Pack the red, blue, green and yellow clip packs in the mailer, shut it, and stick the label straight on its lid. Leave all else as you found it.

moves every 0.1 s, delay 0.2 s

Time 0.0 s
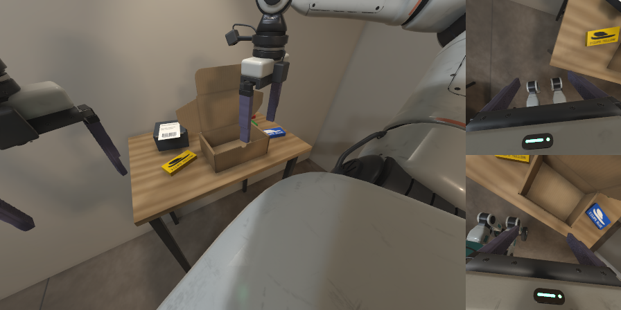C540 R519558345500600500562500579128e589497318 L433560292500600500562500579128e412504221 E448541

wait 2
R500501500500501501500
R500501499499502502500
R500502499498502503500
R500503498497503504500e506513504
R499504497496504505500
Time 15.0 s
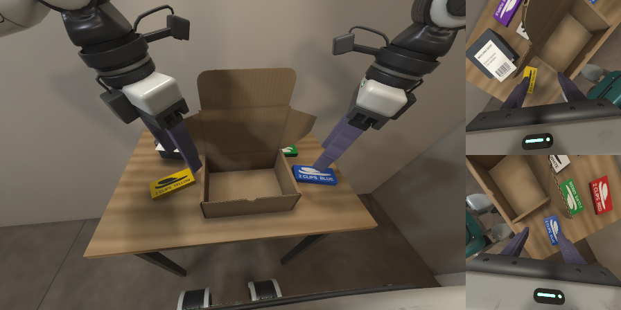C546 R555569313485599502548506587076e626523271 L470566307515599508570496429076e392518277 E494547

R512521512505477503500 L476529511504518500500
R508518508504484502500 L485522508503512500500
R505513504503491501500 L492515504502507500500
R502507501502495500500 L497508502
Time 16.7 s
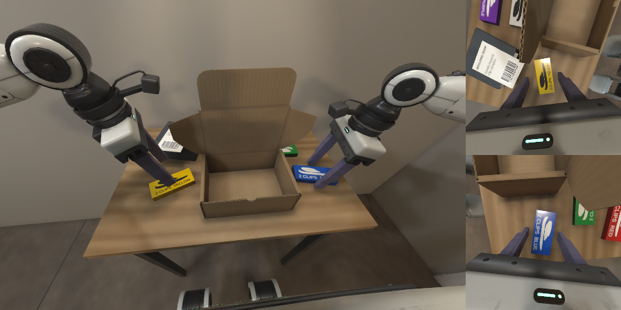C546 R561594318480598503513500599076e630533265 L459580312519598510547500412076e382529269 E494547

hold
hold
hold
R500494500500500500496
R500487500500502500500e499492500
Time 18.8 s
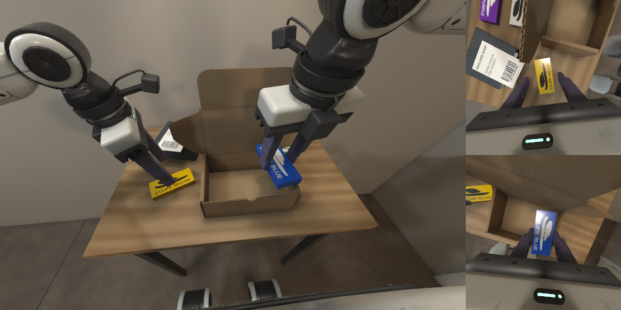C546 R522566307498598519598499517051e598503290 L458580312519598510547500412076e382528269 E494547

R496506502501504501500
R499502500
R500500500
hold
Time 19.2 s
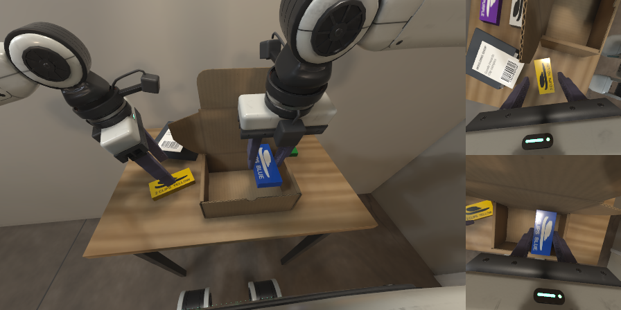C546 R519569308498598521600500509051e595503292 L459580312519598510547500412076e382528269 E494547

R500501500 L500501500
R500506500 L500505500
R500513500 L500509499
R500525500 L500515499
R500536499e500512506 L500519499500499500500
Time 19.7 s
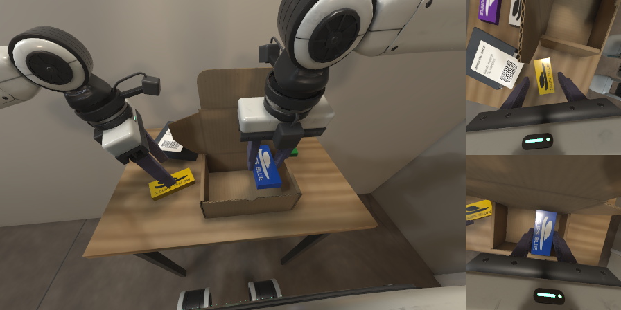C546 R519571308499598521600499509051e595504292 L459581312519598510547500412076e382528269 E494547

R500539500e499514507 L500520499
R500536500e498516508 L499519499
R500527500e499512506 L500516500
R500517499500500500511e499508504 L500512499500500500471
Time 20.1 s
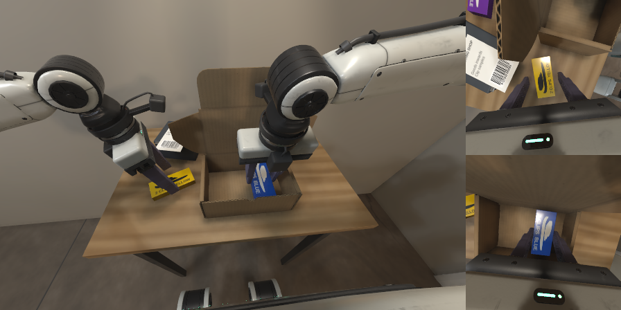C546 R519588308499598520600499509051e594511296 L458590311519598510548500412076e381533268 E494547

R500508499e500504502 L500506499
Re501500500
hold
hold
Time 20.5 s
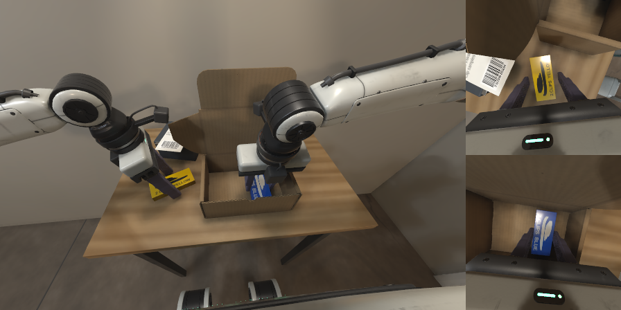C546 R519593308498598520600500509061e593513297 L458594311519598510548500412062e380534268 E494547

hold
R500498501 L500499500
R500492501 L500494500500500500496
R500483500 L500486499500499500500
R502468500 L501474494499493501500
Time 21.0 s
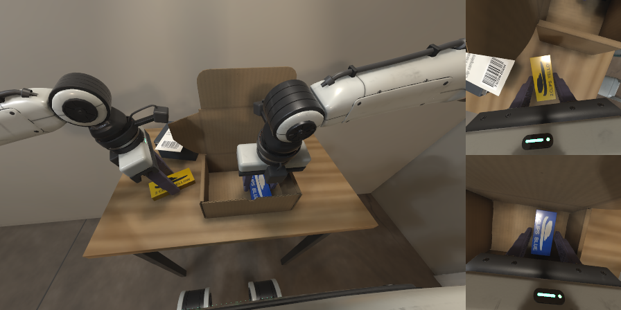C546 R519592308499598520600499509062e593512297 L458593311519598510548500412051e380534268 E494547

R503453501500500500514 L502464488499486501500
R504444501 L507459482499480501500
R505440502e506475484 L513458477498476501500
R506439505 L522463476498476501500
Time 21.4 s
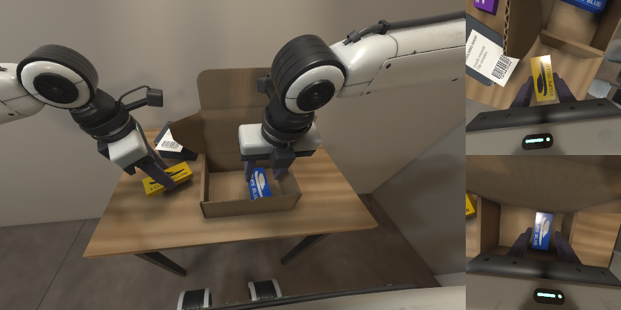C546 R519579308498598521600500509062e595507294 L459583308517598511557500418051e381529268 E494547

R506439506 L531469479499477501500e528466518
R507439509500499500500 L539478487499476501500e537465522
R507440512500498500500 L545486495499474500500
R506443518500498499500e488479491 L548495505500472499500
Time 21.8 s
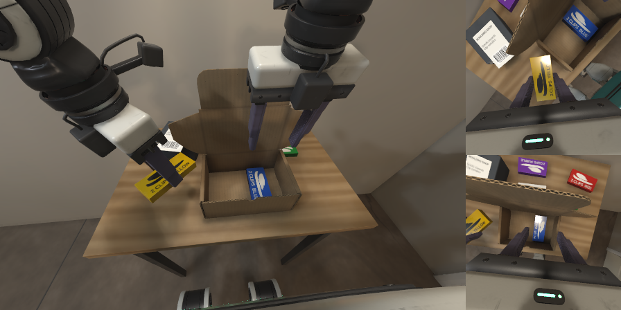C546 R522552310498598520600500509076e597497287 L468566299510598515582500443051e389516274 E494547

R506447525499497498500e484475488 L548503514502471499500
R506459533499496498500e481477490 L543509519503472499500
R507474542500494499500e481488499 L535513521503476499500
R508494549500490498500e483502511 L523513516502484498500
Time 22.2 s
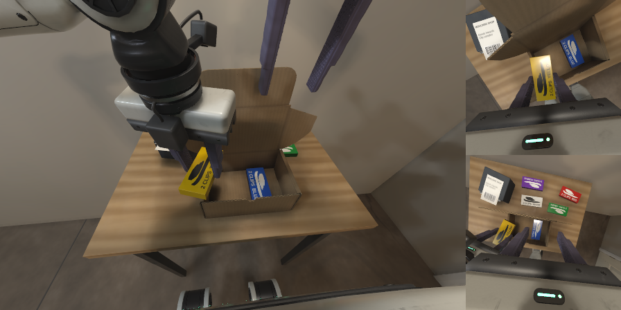C546 R525524319498598519599499514076e590486282 L491564301501598519599502487051e418503286 E494547

R509512551499486497500e485512518 L512511509501492498500
R511528550499482496500 L504507504501497499500
R514540546498479495500
R517547540498475495500
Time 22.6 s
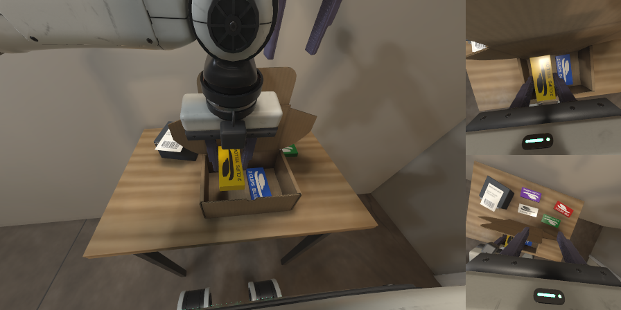C546 R529523340498599516595497532076e584490288 L500569306498598521600500508051e426503288 E494547

R519551535497472496500
R521554530497470496500e506527514
R521555526497469496500e506526511
R522555522496469497500e505529511
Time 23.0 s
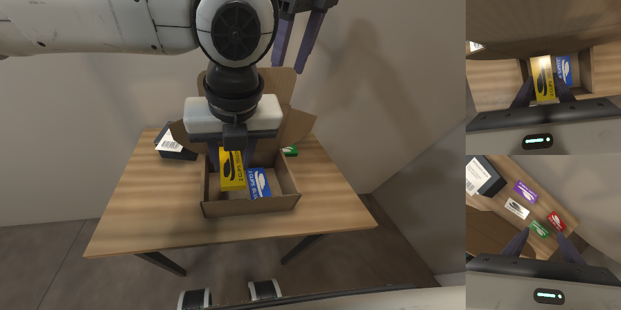C546 R536540355499599511579494562076e584499295 L500569306498598521600500508051e426503288 E494547

R523555519496469498500e505529510
R521552516497470498500e504526508
R518546512497474498500
R512534508498482499500
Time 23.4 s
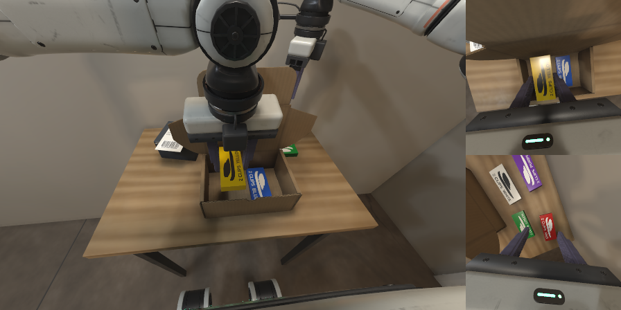C546 R545564365499600504541497591076e585511300 L500569306498598521600500508051e426503288 E494547

R506521505499490500500
R502509502
hold
hold
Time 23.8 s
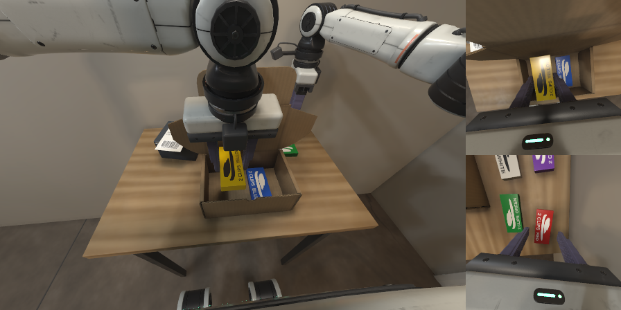C546 R551580368500600500514500599076e585520302 L500569306498598521600500508051e426503288 E494547

hold
hold
R500504500 L500506500
R500510499500499500500 L500514500
R500516499 L500526500
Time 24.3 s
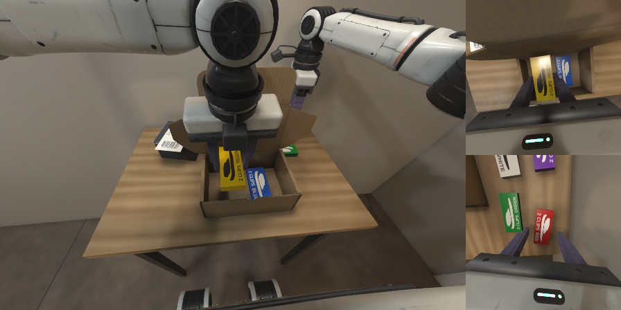C546 R551581369500600500513500599076e586520302 L500569306498598521600500508051e426503288 E494547

R500519500500499500500 L500536500
R500520500 L500539500500499499500
R499519500 L500536500
R499516499 L499527499500500500500
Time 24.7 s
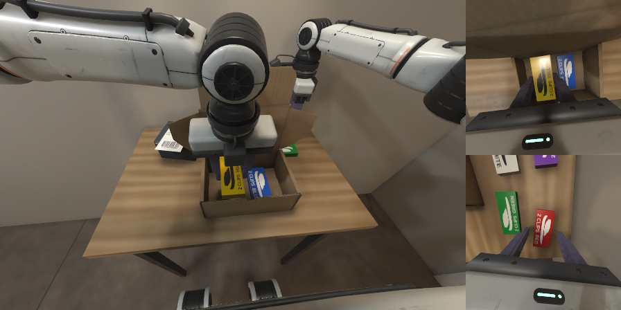C546 R551588368500600500512500599076e587524303 L500582306498598521600500509051e426511291 E494547

R500512500500499500472e502501500 L499517499500500500511e502505501
L500507500500500500500
R500501500500500500500 L500502500
hold
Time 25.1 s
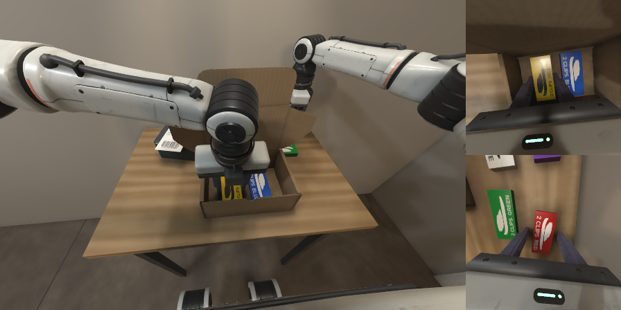C546 R551594368500600500511500599076e587526303 L499593306498598521600500509051e427514292 E494547

hold
hold
R500499500 L500498500
R500493500 L500492500
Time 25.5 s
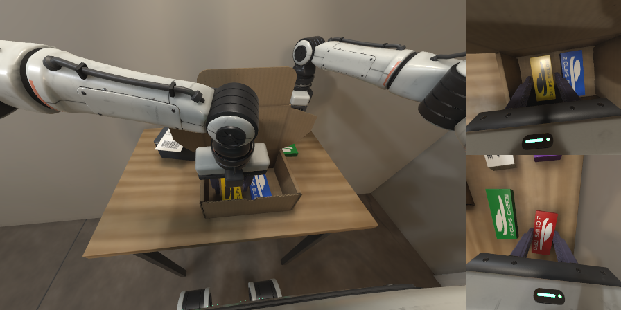C546 R551594368500600500511500599051e587526303 L500593306498598521600500509062e427514292 E494547

R501486499500501500496 L500483500
R505481493500508500500 L499469500
R510478485500515500500 L497457499
R515477475500522500500 L490456496
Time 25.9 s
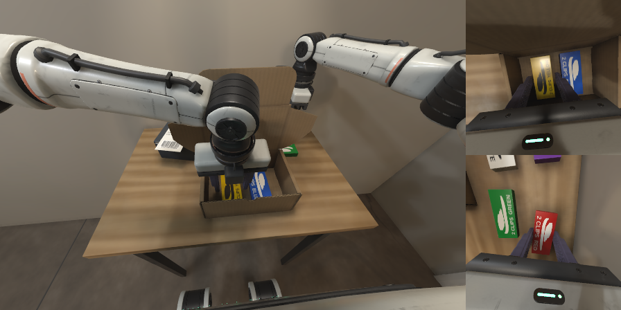C546 R551591368500600500512500599051e587524302 L500589306498598521600500509062e426512292 E494547

R518478465500528500500 L481462493
R518481457499529500500e539488473 L468473489e469487484
R518483451499529500500e538490470 L456482485
R514486446499527500500e536495469 L447488482
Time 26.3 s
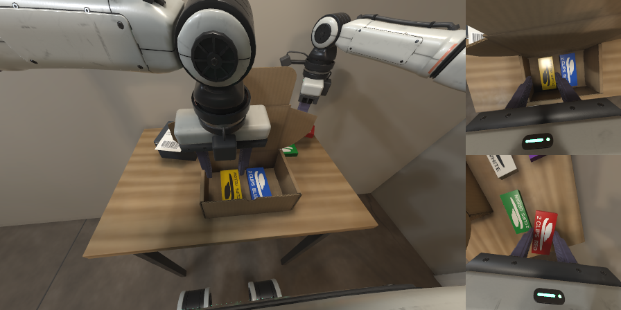C546 R557582358500600501543499590051e600519295 L495571305498598521600500509062e421505287 E494547

R510489443498525500500e532498469 L444492481499500501514
R504491442498523500500e527499471 L446494482
R496492443498522500500e520499476 L452494484
R485492449499521500500e510496486 L465496488
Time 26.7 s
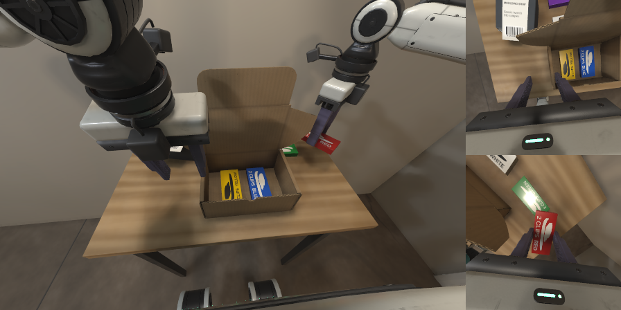C546 R563575331500600501579499562051e619516278 L470564296499598521600500509062e394505273 E494547

R474492456498520500500e499490497 L478498493
R461492468498518501500 L490499497
R451493479499515501500 L497500500500500500500
R445493489499513500500
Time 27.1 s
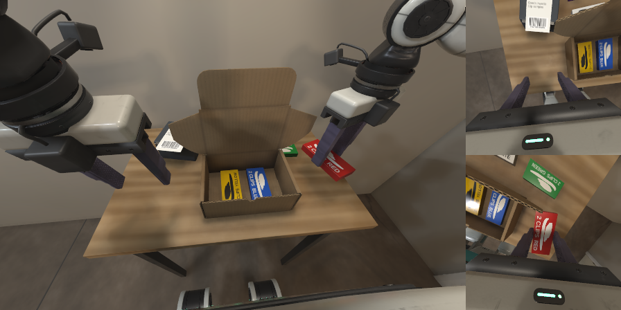C546 R555571311501600501594499534051e619513276 L457563292498598521600500509076e385508265 E494547

R443494496499512500500
R446497501500509501500e456482525
R453500503500507501500e460484518 L500500500
R467503503500505501500e472492512
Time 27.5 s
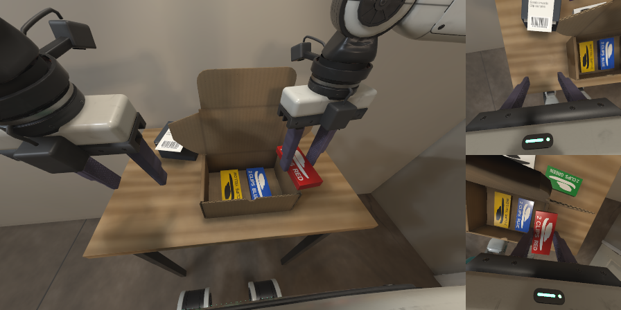C546 R534569307501600500599499517051e605506286 L457563292498598521600500509076e385508265 E494547

R481505503
R492503502
R497501501500500501500
hold
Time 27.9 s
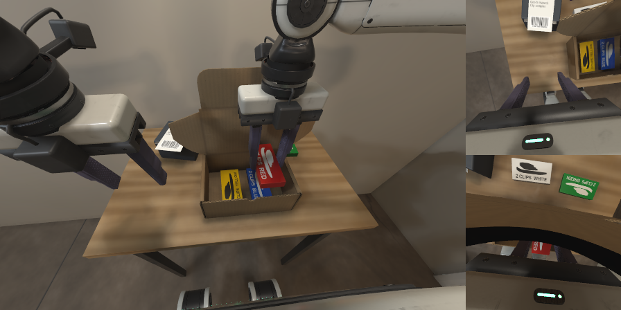C546 R519570308501600500600499510051e592501293 L457562292498598521600500509076e385508265 E494547

hold
R501505500
R501511500
R500521500
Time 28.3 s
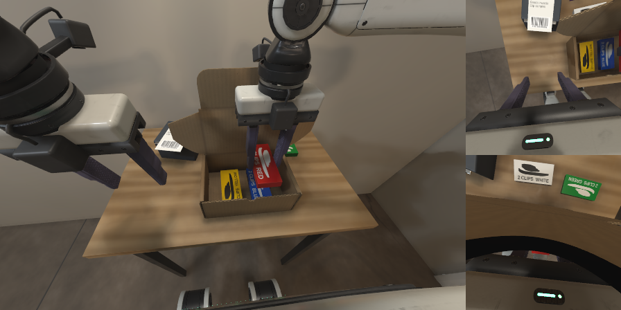C546 R518570308500600500600500509051e592502293 L457562292498598521600500509076e385508265 E494547

R500529500
R500531500
R500529501
R500522500
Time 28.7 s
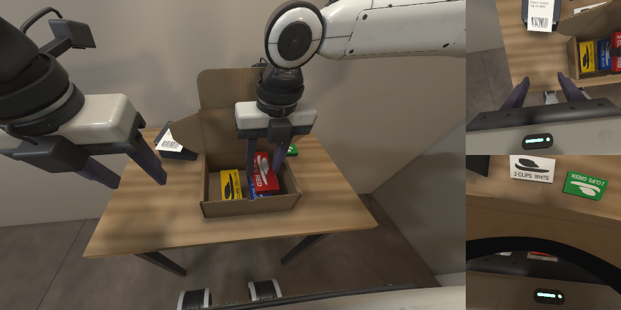C546 R519580308500600499600500509051e592507295 L457562292498598521600500509076e385508265 E494547

R500514500500501500511e499502502
R499506500
hold
hold
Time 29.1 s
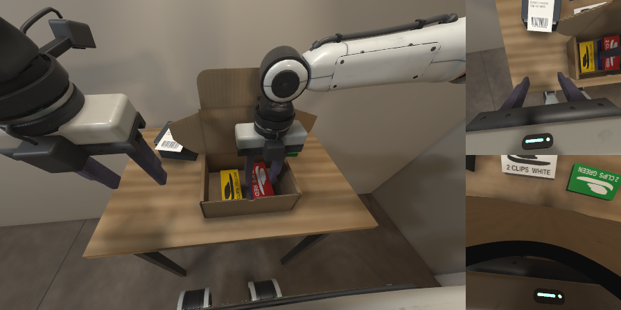C546 R519589308500600499600500509051e591509297 L457563292498598521600500509076e384508265 E494547

hold
hold
R500492500
R501483500500498501500
R502468500501490503500
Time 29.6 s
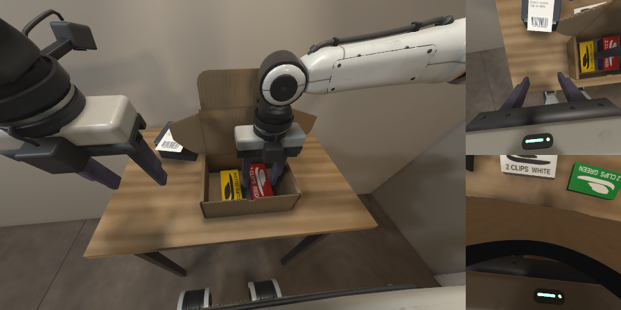C546 R518589308500600499600500509062e591509296 L457563292498598521600500509076e384508265 E494547

R506457501501481505500
R516454502501474506500
R527459504501470507514
R538471507502470507500e540511475
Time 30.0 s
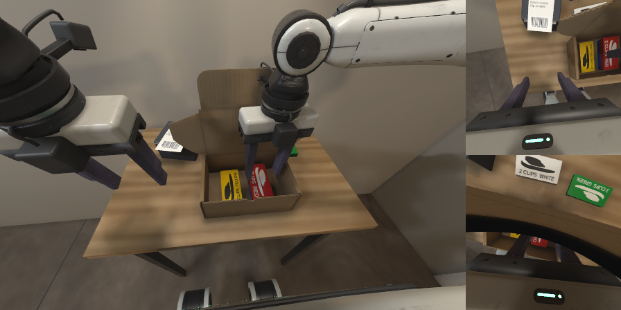C546 R520573308494600500596505529062e600507291 L457563292498598521600500509076e385508265 E494547

R547483510503472507500e542517471
R551494514504475506500e539523471
R552502520504478505500e531523474
R548506530504480504500
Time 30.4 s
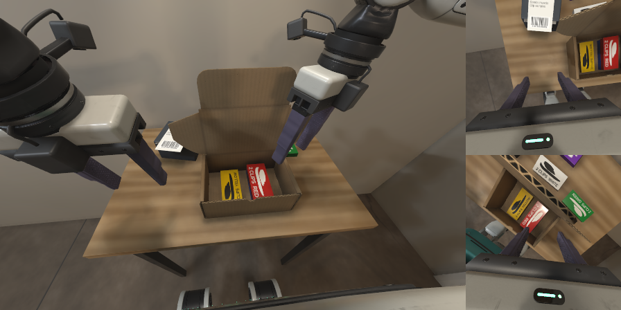C546 R538562312483599500573513567076e618514279 L457563292499598521600500509076e384508265 E494547

R541507540504481504500
R527508549504481504500
R511510553505481504500
R494514546507481504500e482502523
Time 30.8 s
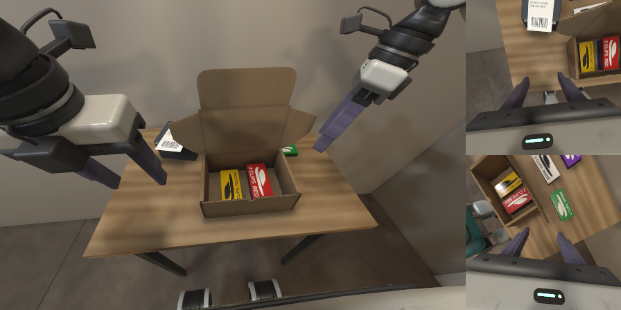C546 R558564326475597499549513586076e622521275 L456563292498598521600500509076e384508265 E494547

R481517535508480505500e482503522
R471522521508478506500e487509516
R467527509509477506500e492512511
R475524502507484504500
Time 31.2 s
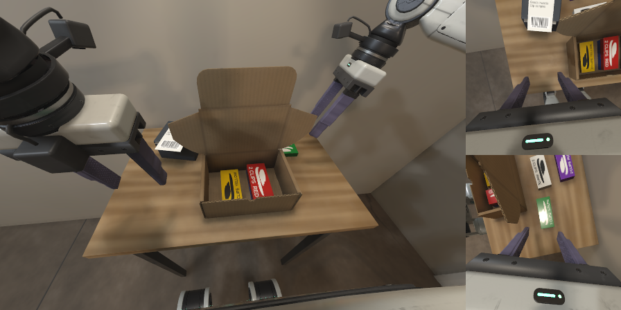C546 R555570344468595499519508598076e616524284 L457563292498598521600500509076e385508265 E494547

R486516499504492502500
R494508499502497501500
R498503500501499501500
hold
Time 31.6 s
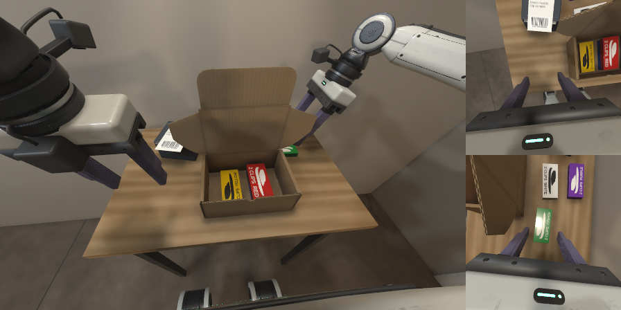C546 R546579345463593499498500600076e615527286 L457563292498598521600500509076e385508265 E494547

hold
R500506500
R501513499
R501523499500499500500
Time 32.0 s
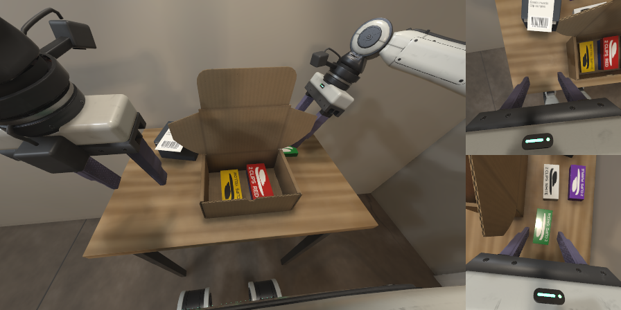C546 R546580345462593499498500600076e615528285 L457563292498598521600500509076e385508265 E494547

R500529499
R500525500
R500517500500500500472
R500508500
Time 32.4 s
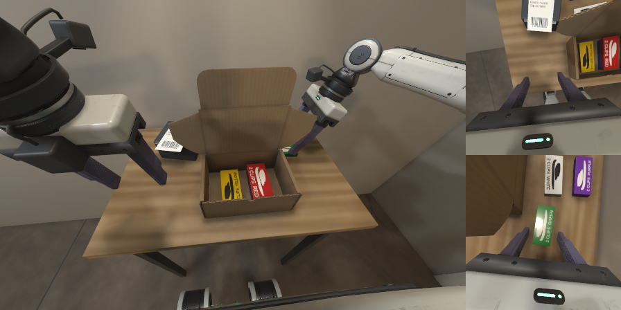C546 R546589345463593499497500600076e616531285 L457563292498598521600500509076e384508265 E494547

hold
hold
hold
hold
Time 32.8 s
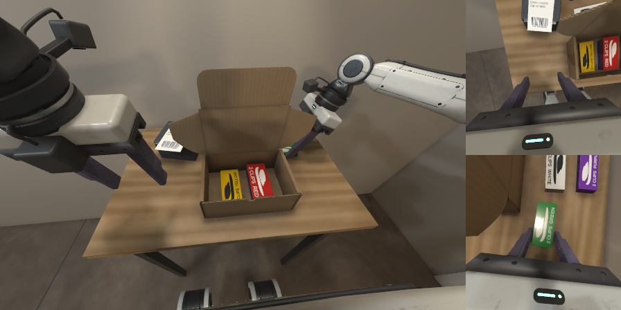C546 R546593345463593499497500600051e616533285 L457563292498598521600500509076e384508265 E494547

R500499500500500500495
R500493500
R502486499500502500500
R510482493499508498500
R520479486498515496500e516488481
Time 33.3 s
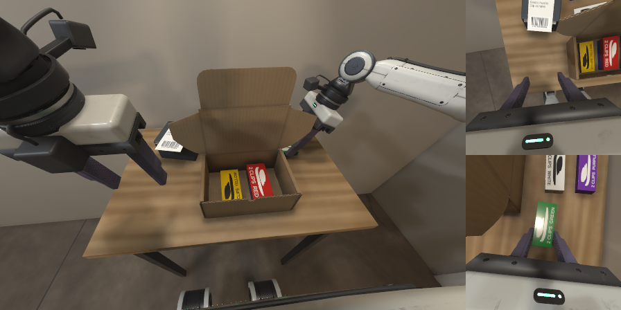C546 R546590344463593499498500600051e616532285 L457563292498598521600500509076e385508265 E494547

R529477476498523496500e525488468
R534476467498528496500
R532476459498528496500
R526475454498525497500
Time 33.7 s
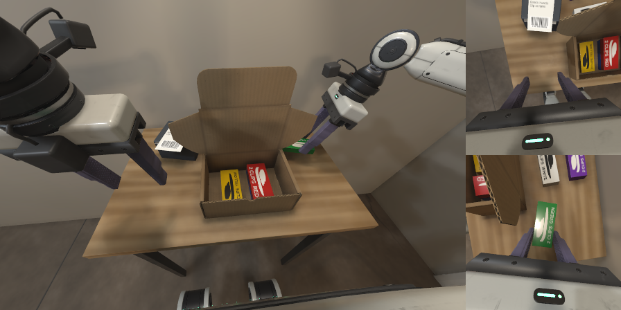C546 R558580334469595509531501595051e626528271 L457563292498598521600500509076e384508265 E494547

R516475450498520498500
R504475449499517498500
R488478453499515499500
R474482459499514499500
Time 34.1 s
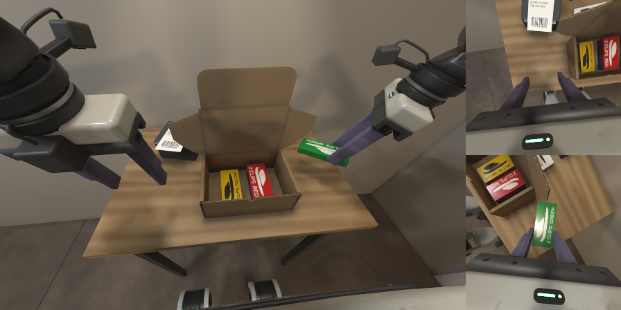C546 R565571316476596517558500582051e633529257 L456563292498598521600500509076e384508265 E494547

R464487469499515499500e491480520
R458492479500515500500
R453496487501515501500
R450499492501516501500
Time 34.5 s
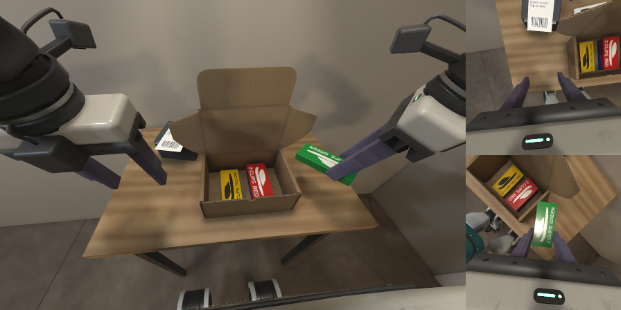C546 R551563299483596523577498563051e630521262 L457563292498598521600500509076e385508265 E494547

R448500497501517502500e454463545
R446502500502518502500e445461542
R443504502503519502500e435463539
R441505504503519503500e429469532
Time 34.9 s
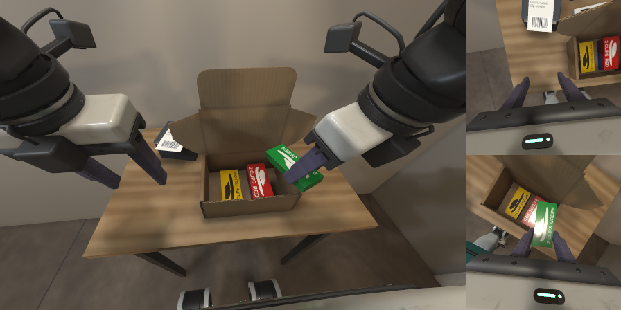C546 R532563297489595528590497544051e617510277 L457563292498598521600500509076e385508265 E494547

R444507506503518503500e431477523
R451508506503515503500e439485516
R466509505503510503500e458492509
R480508503502506502500
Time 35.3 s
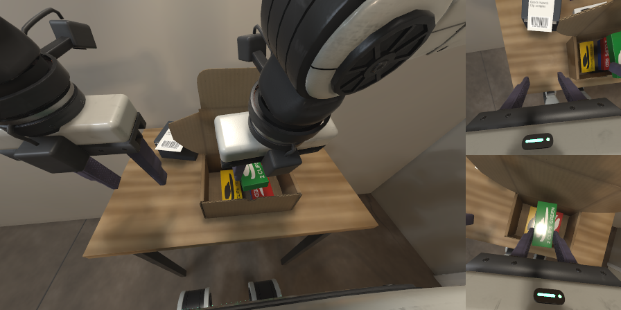C546 R508566299496594535598498517051e587495291 L457563292498598521600500509076e385508265 E494547

R491505502
hold
R500500500
hold
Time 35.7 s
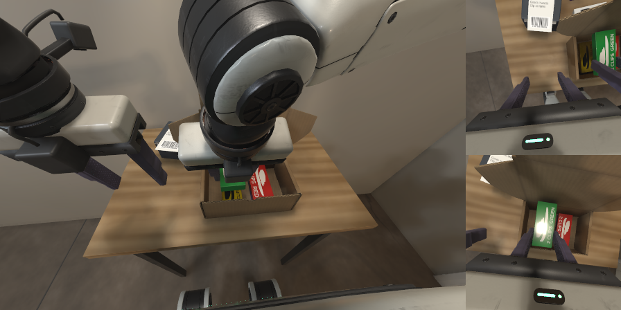C546 R500569300497593537600500509051e574494294 L457563292498598521600500509076e385508265 E494547

hold
R500505500
R500511500
R500521500
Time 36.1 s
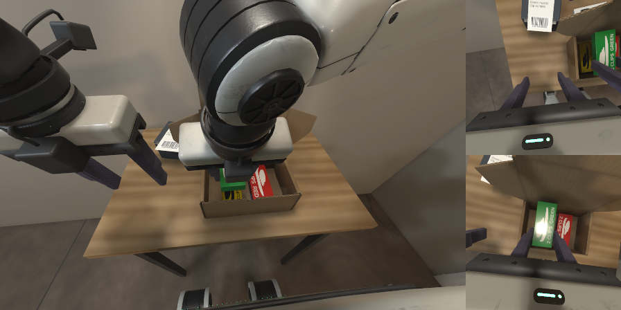C546 R500570300497593537600500509051e574494294 L457563292498598521600500509076e384508265 E494547

R500529500
R500531500500501500500
R500529500
R500522500
